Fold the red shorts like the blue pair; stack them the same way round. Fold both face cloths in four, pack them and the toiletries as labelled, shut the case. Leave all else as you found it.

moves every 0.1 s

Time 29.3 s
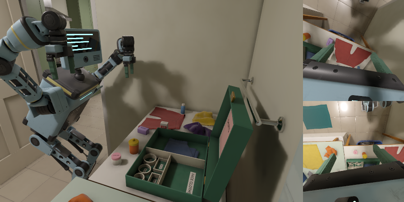C521 R408546431500600501515499599110e341530433 L465570535500600500516500599110e437547600

hold
hold
R500501500e498496502 L500501500e501499501
Re496494501 Le501496502
Re496493498 Le501494503
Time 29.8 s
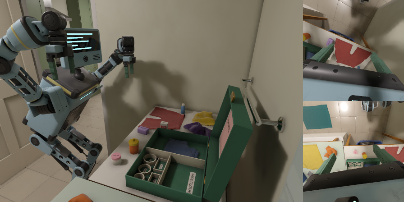C521 R408546431500600501515499599110e340528433 L465570535500600500516500599110e437546600

Re496492496 Le502493504
Re495490495 L501501500e502492505
Re494488495 Le502491505
R500501500e494487495 Le502490505
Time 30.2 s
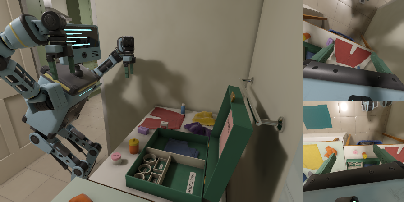C521 R408546431500600501515499599110e338524431 L465570535500600500516500599110e438542602

Re494487494 Le502489505
R500501499e495487494 Le502488505
Re495486494 Le502489505
Re495486494 Le502488505
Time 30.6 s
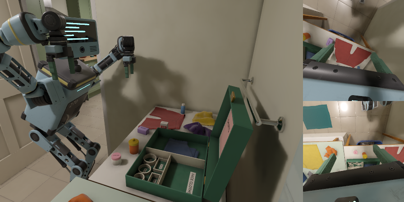C521 R408547431500600501515500599110e336518429 L465570535500600500516500599110e438537604

Re495486494 Le502488504
Re496485495 Le502488504
R500500500e496485495 Le501487504
Re496485495 Le501487503
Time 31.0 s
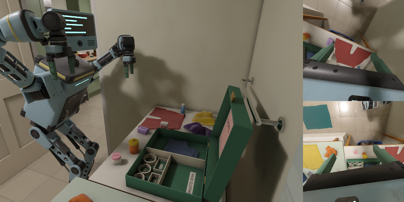C521 R408547431500600500515500599110e334512427 L465570535500600500516500599110e439532606

Re497487496 Le501489502
R500499500e498489497 L500499500e500491502
Re498492497 Le500493501
hold
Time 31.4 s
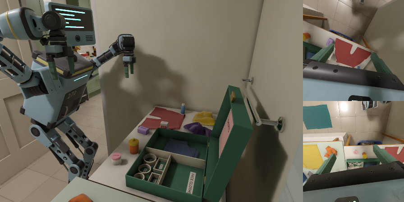C521 R408546431500600500515500599110e333507425 L465570535500600500516500599110e439528607

R499499500e499496499 Le500497500
R499499500
hold
hold
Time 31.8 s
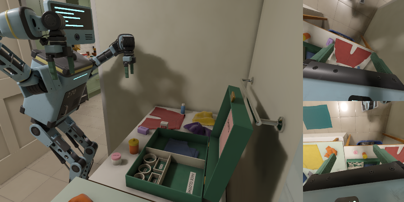C521 R408546431500600500515500599110e332506425 L465570536500600500516500599110e439527607

hold
hold
B503497502
B508492505
L501500498 B513487509
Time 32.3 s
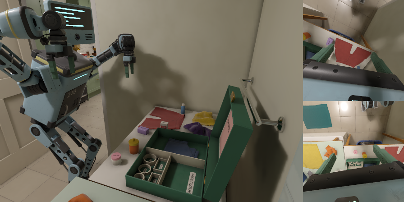C521 R409546431500600500515500599110e334506423 L466570535500600500515500599110e440527606

B518482512
B523478515
B528474518
B531470520
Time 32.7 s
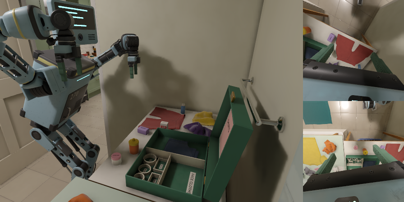C521 R422546423500600500510500599110e348506412 L475570530500600500511500599110e445527600

B534468521
B536466523
B537465524
B537465524
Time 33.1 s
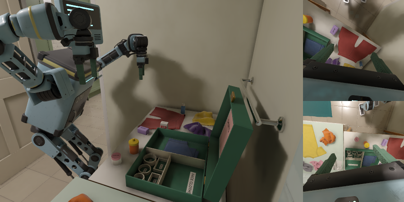C521 R444546411500600500503500600110e370506396 L489570522500600500504500600110e454527590

B536466524
B535467523
B533469521
B529472519
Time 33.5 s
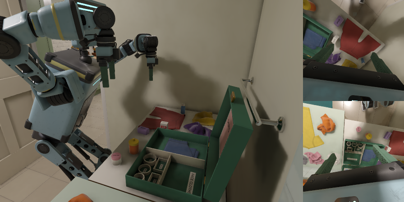C521 R466546402500600500496500600110e393506382 L503570515500600500497500600110e464527581

B525475517
B521479514
B517484511
B512489507
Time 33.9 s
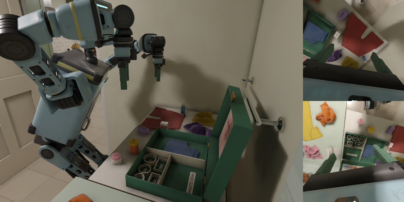C521 R481546397500600501492499600110e409506373 L513570512500600500492500600110e470527576

B506494504
hold
R498499501
hold
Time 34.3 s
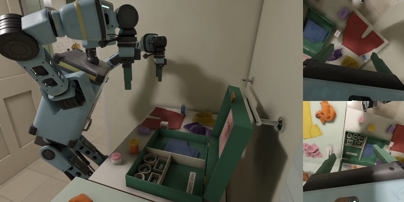C521 R483546396500600500491500600110e411506372 L514570512500600500492500600110e471527575

hold
hold
hold
hold
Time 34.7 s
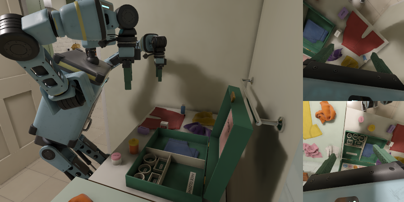C521 R483546396500600500491500600110e411506372 L514570511500600500492500600110e471527575

B500500501
B502499508
B504498520
B507497535
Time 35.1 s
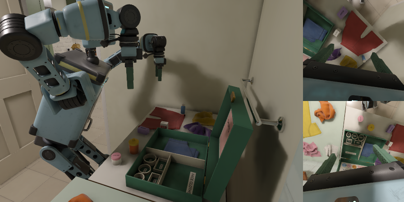C521 R486546399500600500488500599110e415506372 L514570515500600500489500599110e469527577

B510496548
B513494558
B514494565
B515494570
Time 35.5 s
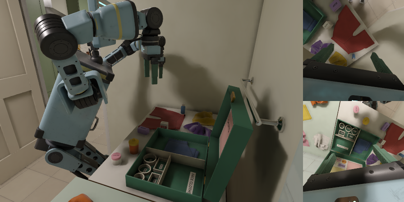C521 R505546414500600500472500596110e440506377 L513570533500600500472500596110e459527587

B515494572
B515493570
B514494565
B512495558
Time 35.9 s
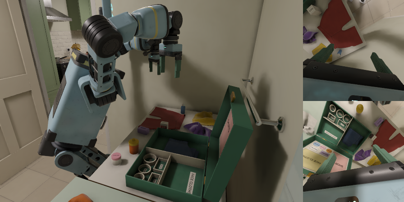C521 R525546438500600500452500588110e469506388 L508570556500600500452500588110e443527597

B510496548
B507497535
B504498520
hold
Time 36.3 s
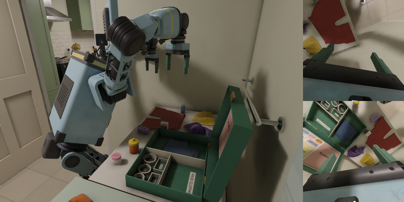C521 R534546453500600500442500582110e484506396 L503570568500600500443500582110e434527601

hold
hold
hold
hold
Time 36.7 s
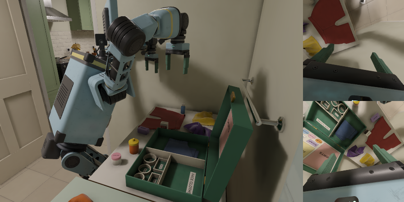C521 R533546453500600500442500582110e483506396 L502570568500600500443500582110e434527601

hold
hold
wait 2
R501501500501501500500
R502503501503501500500
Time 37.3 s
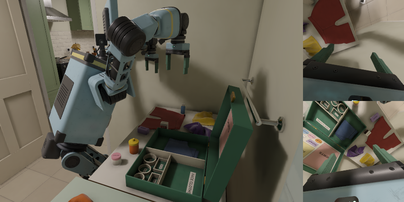C521 R534546453500600501443499582110e484506395 L503570568500600500443500582110e434527601

R502505501504502500500
R502507502505503500500
R503508503507504500500
R504510504509505500500e506515486
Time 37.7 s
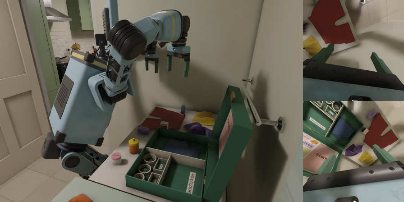C521 R535549454500600509446492584110e484509392 L503570568500600500443500582110e434527601

R505511505510506501500e508519484
R505512507511506501500e509520484
R505513510513507502500e509522484
R504513513514507502500e509525484
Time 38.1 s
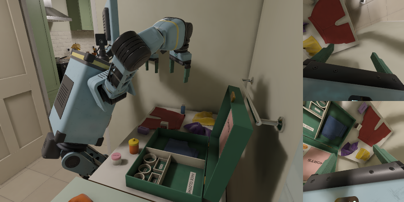C521 R537555457500597526455477586110e488518385 L503570568500600500443500582110e434527601

R503514515515507503500e511529484
R502513518517508504500e512531484
R501511522518508506500e514533486
R499510526519507507500e516536489
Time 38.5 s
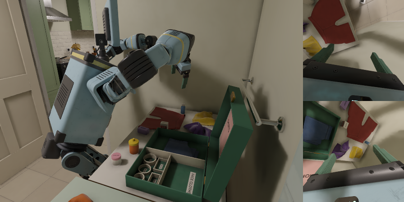C521 R538560465498587549467453582110e494531379 L503570568500600500443500582110e434527601

R497508529519507508500e517539491
R494505532520506510500e518540494
R491502534520505511500e520542497
R489499535520505513500e521543501
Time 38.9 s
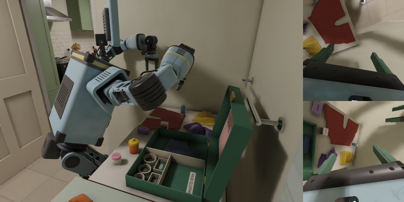C521 R535563479492568573483427566110e502549376 L503570568500600500443500582110e434527601

R488497535519504515500e522544505
R487497533517502516500e524542511
R486498532513500517500e526541515
R487503531508499519500e527539522
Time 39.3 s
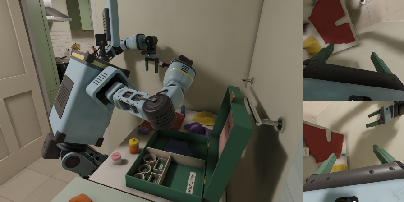C521 R529562494481545587506412547110e512568380 L503570568500600500443500582110e434527601

R489508529502498518500e526531525
R491515526496496515500e525522528
R492518523492495512500e523514528
R492521522489496510500e521508528
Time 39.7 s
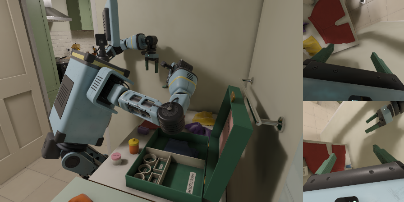C521 R525568506466542584524417551110e523578393 L503570568500600500443500582110e434527601

R492523521486496508500e521504531
R492522520484496505500e520499531
R491523520483496503500e519494532
R491522518483497502500e517490532
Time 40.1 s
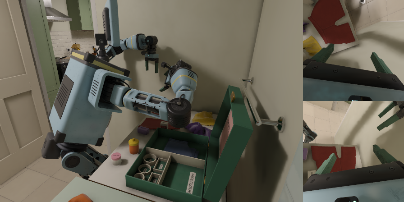C521 R521578515457557570527434570110e532578407 L503570568500600500443500582110e434527601

R492521516482498500500e515487531
R494520514481499497500e514484533
R496519512481500496500e511480529
R498518509482501495500e509480529
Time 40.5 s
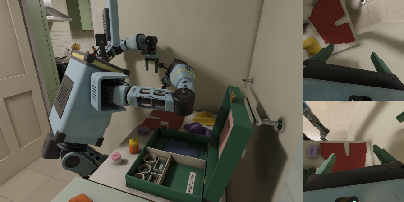C521 R518587522458576550524456587110e538571421 L503570568500600500443500582110e434527601

R500515507483502493500e506477526
R502515504483503491500e504476525
R505511503484503491500e503477523
R507512501485504491500e502478522
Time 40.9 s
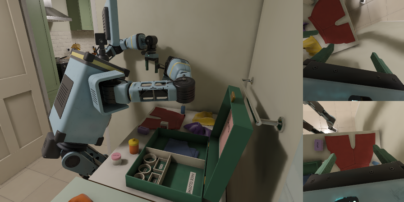C521 R518593524470591529523477595110e540561432 L503570568500600500443500582110e434527601

R509507499486505490500e500478519
R509503498488505490500e498479517
R510504498489504491500e497479515
R510504497490504492500e497482513
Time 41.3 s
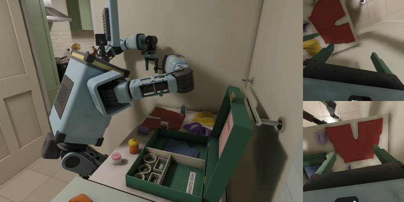C521 R523596523485598513528492596110e539552439 L503570568500600500443500582110e434527601

R509500497492504492500e497485510
R509499497493504492500e497486508
R507501497494504494500e497489508
R506499498496502495500e498492504
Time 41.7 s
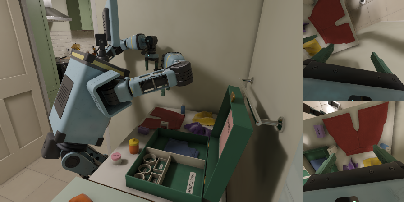C521 R526596522497600503533499594110e538546443 L503570568500600500443500582110e434527601

R504500498497501497500e499496502
R502499499499501498500e499497502
Re500500499
hold
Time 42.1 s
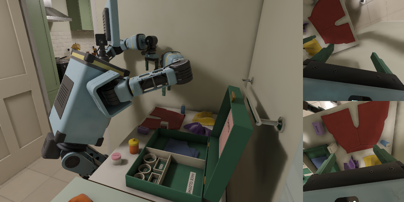C521 R528596522500600500534500594110e538544444 L503570568500600500443500582110e434527601

hold
hold
R507501504500500501494 L501507500500492500495
R514501508500500500488 L502514500500485500490
